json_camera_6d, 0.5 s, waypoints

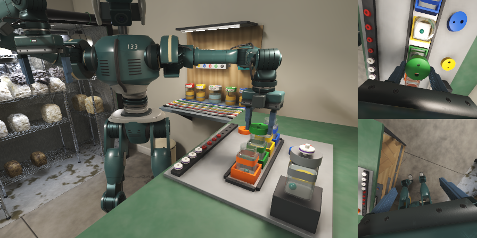R -386 -119 590, 3 94 34, -100 1 6, 110. L 255 29 630, 3 94 33, 79 18 -59, 57. Base. Camera 390, -3 -94 -34
{"right": {"position": [-0.386, -0.119, 0.590], "rotation": [-0.051, 0.337, -0.940, -0.998, 0.014, 0.060], "gripper": 0.110}, "left": {"position": [0.255, 0.029, 0.630], "rotation": [0.617, -0.274, 0.737, 0.786, 0.184, -0.590], "gripper": 0.057}, "base": [0.000, 0.000, 0.000]}

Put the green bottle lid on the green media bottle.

{"right": {"position": [-0.386, -0.119, 0.590], "rotation": [-0.051, 0.337, -0.940, -0.998, 0.014, 0.060], "gripper": 0.110}, "left": {"position": [0.253, 0.043, 0.634], "rotation": [0.620, -0.274, 0.736, 0.784, 0.184, -0.592], "gripper": 0.051}, "base": [0.000, 0.000, 0.000]}
